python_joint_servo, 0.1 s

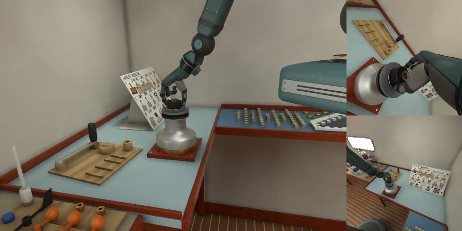R joints -30 36 119 -14 -18, 519 265 192, 14 -14 -98, 72 70 1, 32, tips 13 14 124, 16 78 125, 6 44 63. Torso joints 769. Base. Camera -232 660 408, 85 -44 -30, -47 -88 -4
arm.servo_j([-0.516, 0.627, 2.082, -0.245, -0.319])
arm.gripper.move(0.032)
arm.move_thumb(0.013, 0.014, 0.124)
arm.move_index(0.016, 0.078, 0.125)
arm.move_middle(0.006, 0.044, 0.063)
torso.move(0.769)
base.move(0.000, 0.000, 0.000)

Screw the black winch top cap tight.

arm.servo_j([-0.498, 0.629, 2.071, -0.211, -0.076])
arm.gripper.move(0.017)
arm.move_thumb(0.017, 0.037, 0.120)
arm.move_index(0.017, 0.054, 0.120)
